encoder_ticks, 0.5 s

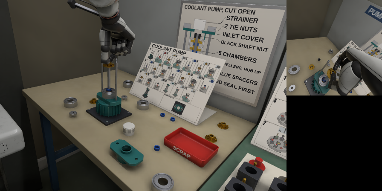R joints 26 -2 117 25 61 -89, 534 -84 230, -4 8 -100, 90 44 0, 4, tips 25 48 155, 26 82 157, 9 64 89, -14 60 79, -31 60 72. Torso joints 437. Base. Camera 46 -711 457, 68 61 -41, 69 -72 7
2346,2025,3374,2330,2746,1034,4,25,48,155,26,82,157,9,64,89,-14,60,79,-31,60,72,437,0,0,2048

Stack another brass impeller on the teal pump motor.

2377,2099,3342,2350,2826,982,0,27,62,148,28,69,150,9,64,89,-14,60,79,-31,60,72,437,0,0,2048
